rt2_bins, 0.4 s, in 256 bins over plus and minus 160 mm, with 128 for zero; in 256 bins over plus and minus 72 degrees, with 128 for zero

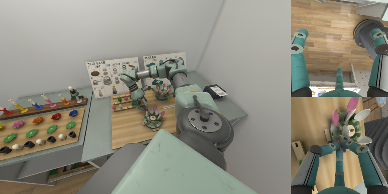R 343 -391 86, -60 0 -80, -26 95 19, 3, tips 0 -8 145, 10 5 147, -7 4 145. L 554 333 340, 0 0 -100, 0 -100 0, 142, tips 0 82 147, 71 -41 147, -71 -41 147. Base. Head -51 45. Camera 78 -64 612, 45 -55 -70, -77 -63 0

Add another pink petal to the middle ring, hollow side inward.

0 126 128 125 128 128 128 255 129 128 128 127 128 127 127 128 129 128 128 128 128 128 128 0 128 128 128 128 128 128 128 128 128 128 128 128 128 128
